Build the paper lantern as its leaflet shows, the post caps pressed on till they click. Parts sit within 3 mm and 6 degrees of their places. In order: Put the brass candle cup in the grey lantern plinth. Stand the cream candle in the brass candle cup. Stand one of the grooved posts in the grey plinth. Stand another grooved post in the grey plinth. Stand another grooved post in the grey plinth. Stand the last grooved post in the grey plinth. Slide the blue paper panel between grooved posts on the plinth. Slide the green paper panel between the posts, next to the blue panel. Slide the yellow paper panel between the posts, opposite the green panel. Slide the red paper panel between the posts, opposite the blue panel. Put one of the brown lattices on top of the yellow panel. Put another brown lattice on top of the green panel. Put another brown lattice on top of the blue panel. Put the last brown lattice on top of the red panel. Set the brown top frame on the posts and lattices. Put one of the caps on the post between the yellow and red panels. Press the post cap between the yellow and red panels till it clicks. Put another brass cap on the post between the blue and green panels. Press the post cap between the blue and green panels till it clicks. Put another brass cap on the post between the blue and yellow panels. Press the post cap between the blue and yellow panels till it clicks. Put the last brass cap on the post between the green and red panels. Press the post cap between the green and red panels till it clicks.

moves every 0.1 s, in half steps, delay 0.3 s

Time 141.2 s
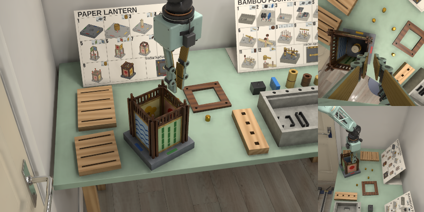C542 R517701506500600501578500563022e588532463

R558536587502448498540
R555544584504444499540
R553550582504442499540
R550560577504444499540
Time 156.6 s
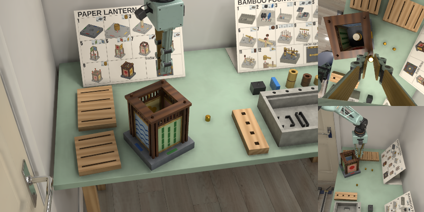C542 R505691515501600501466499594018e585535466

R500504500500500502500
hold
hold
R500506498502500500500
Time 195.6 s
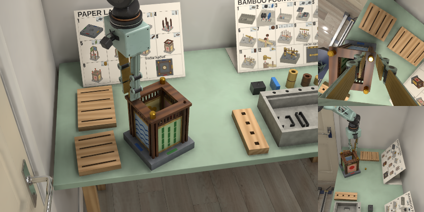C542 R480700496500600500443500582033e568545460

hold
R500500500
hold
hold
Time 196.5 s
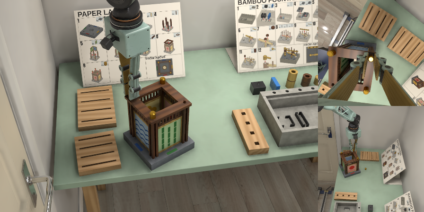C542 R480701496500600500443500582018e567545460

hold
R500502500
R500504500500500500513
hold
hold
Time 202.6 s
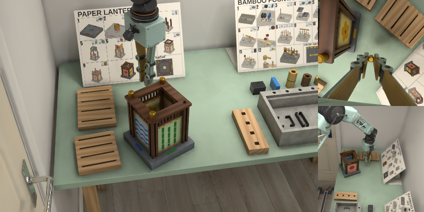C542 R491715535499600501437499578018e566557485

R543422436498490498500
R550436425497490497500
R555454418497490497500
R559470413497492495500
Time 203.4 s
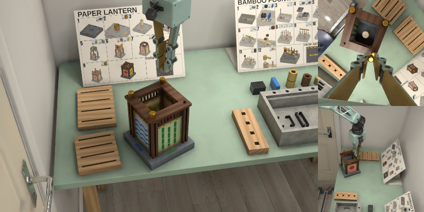C542 R508685509498600502427498568018e590531463

R538538443
R525542463
R512536482
R503524495
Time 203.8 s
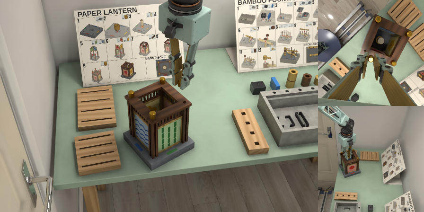C542 R520689492499600501424498565018e598524453

R500512500
hold
hold
R500506500502500500500
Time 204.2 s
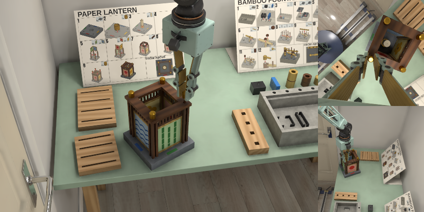C542 R522696488500600499424501565018e595526453

R500512500504500501500
R500516500
R500514498
R500512500
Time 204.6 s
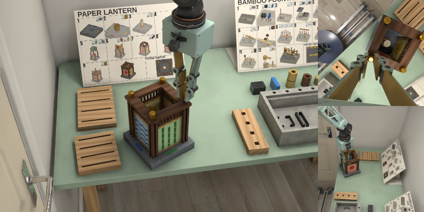C542 R522697489500600500424500565018e595526453

R500510500
R500506500
R500504500
hold
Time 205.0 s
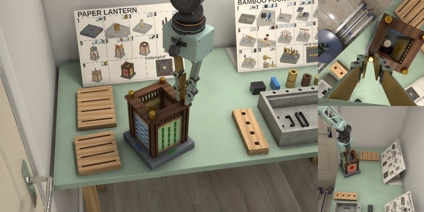C542 R522700488500600501424499565018e593527454

hold
hold
R500500500500500500513
hold
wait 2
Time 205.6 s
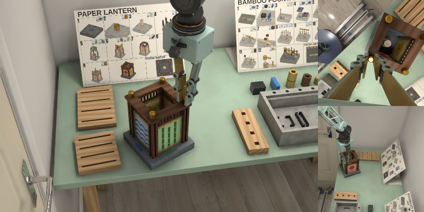C542 R522700488500600501424499565018e593527454

hold
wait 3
R500490500
R500478500
R500474500498500500500
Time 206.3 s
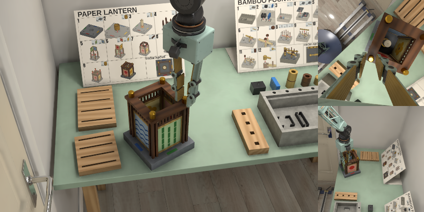C542 R522700488500600501424499565031e593527454

R498480500
R498490500
hold
hold
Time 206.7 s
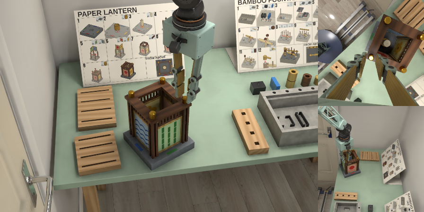C542 R522696489500600501424499565031e595526453

R500500500500500500469
hold
hold
hold
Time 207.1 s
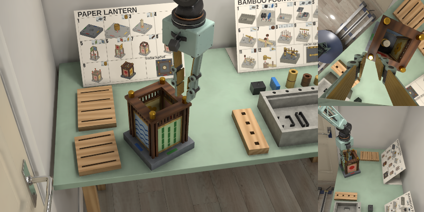C542 R522696488500600500424500565031e595526453

hold
hold
hold
hold
hold
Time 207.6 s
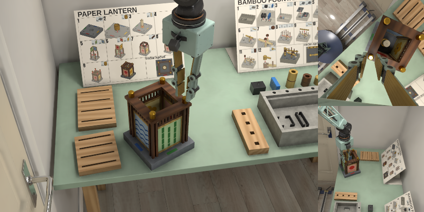C542 R522695488500600500424500565020e595525453

hold
R500502500
R500504500
R500506500
R500506500
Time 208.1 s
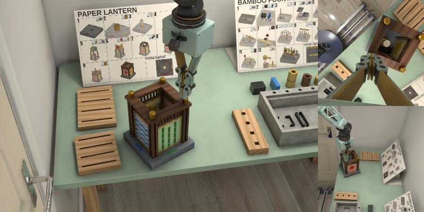C542 R522695488500600500424500565000e595525453

R500504500
R500502500
R502502500
hold
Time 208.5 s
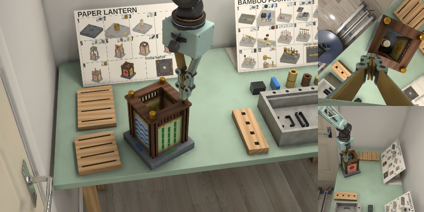C542 R522697488500600500424500565000e595526453

R500504500
R500506500
R500508500
R500510500
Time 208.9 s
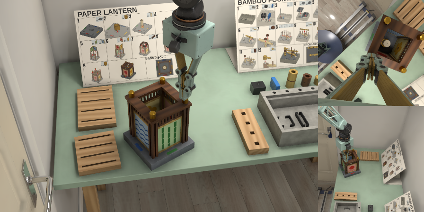C542 R522697488500600500424500565000e595526453

R500514500
hold
R500516500
hold
hold
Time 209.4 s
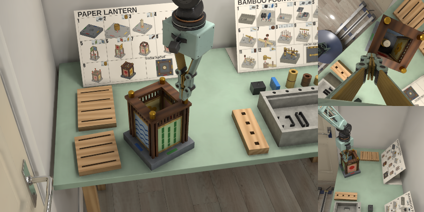C542 R522697488500600500424499565000e595526453

hold
R500504500
R502494500498500500527
R502492500
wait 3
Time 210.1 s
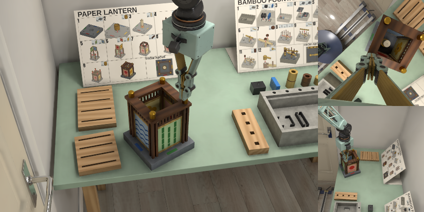C542 R522697488500600500424500565000e595526453

hold
hold
R500506500
R500512500
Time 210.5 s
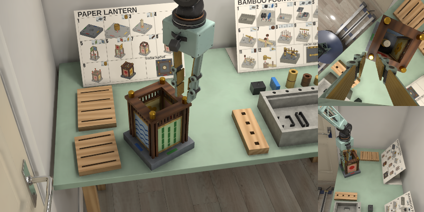C542 R522696488500600500424500565033e595526453

R498518500
R500518500
R500516500
R500510500
hold
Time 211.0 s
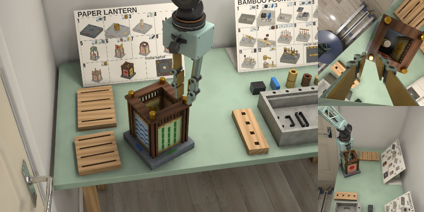C542 R522698488500600499424500565033e594527454

R500502500
R500500500502500500467
hold
R500500500
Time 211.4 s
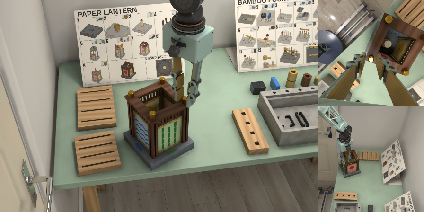C542 R522700488500600500424500565033e592527455

hold
hold
hold
hold
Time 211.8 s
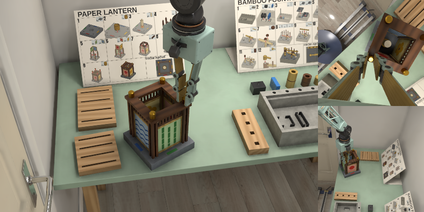C542 R522700488500600500424499565018e593527454

hold
R500498500
R500494500
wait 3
R500502500
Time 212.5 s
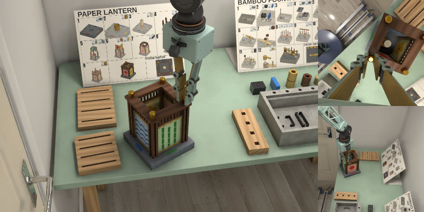C542 R522700488500600500424499565018e593527454

R500504500500500500513
hold
hold
hold
hold
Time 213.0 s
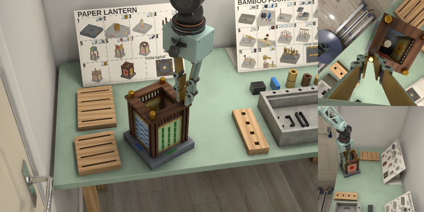C542 R522700488500600500424500565018e592527454

hold
R500490500
R500474498500500500503
R501450494
R501432486500500500527
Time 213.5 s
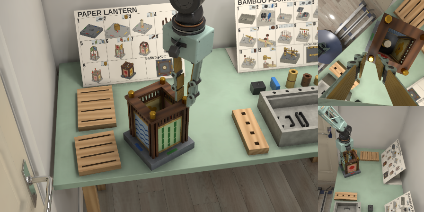C542 R522700488500600500424500565031e592527454

R504422462
R505424440498500498529
R507434426
R507448424
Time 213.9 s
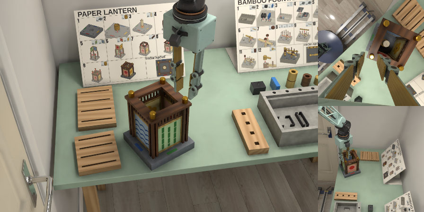C542 R522689486499600501424499565048e599523451

R508464430
R507474442
R504486462
R501492476
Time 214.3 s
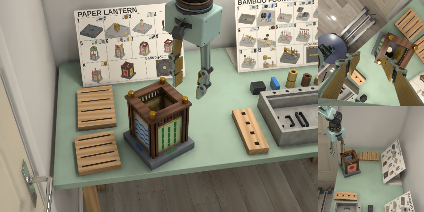C542 R523676471499600501424499565070e609517440

R500498490
R501500496
hold
hold
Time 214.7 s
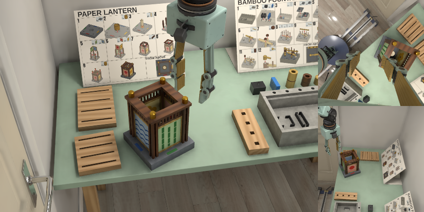C542 R524673464500600501424499565070e613515435

hold
hold
hold
hold
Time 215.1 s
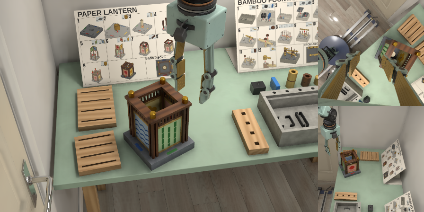C542 R524673463500600500424500565070e613515436

hold
hold
hold
hold
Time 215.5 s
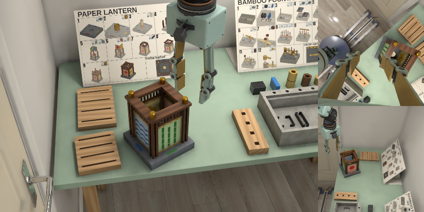C542 R524673463500600500424500565070e613515436

hold
hold
hold
hold
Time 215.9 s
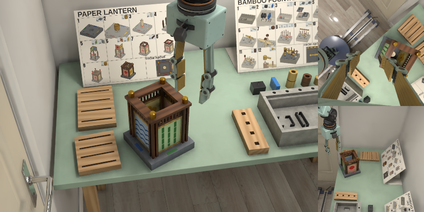C542 R524673463500600500424500565070e613515436

done
